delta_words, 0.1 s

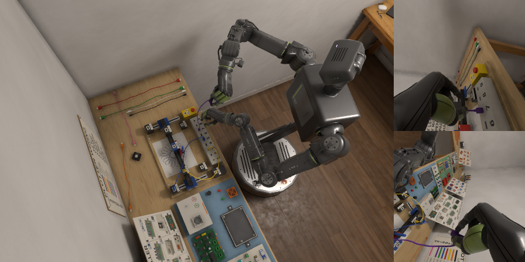R 98 1009 552, -62 69 -39, 45 -10 -89, 1, tips 16 36 124, 16 58 126, 7 45 65, -10 42 58, -21 41 53. L 81 1310 595, -62 75 -22, 55 22 -80, 8, tips 15 -31 124, 15 -64 126, 7 -44 74, -10 -41 65, -22 -40 59. Base. Camera 1424, 3 92 38, 100 -3 0

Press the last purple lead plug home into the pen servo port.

R left 4 down 5 near 17 tipnear 3 ccw 3 tipright 7 close 1t500508498i501492498m500500500r500500500l500500499 L right 10 up 20 away 5 tipaway 2 cw 6 tipleft 9 open 7t500505500i500497500m500500500r500500500l500500500 B500500500
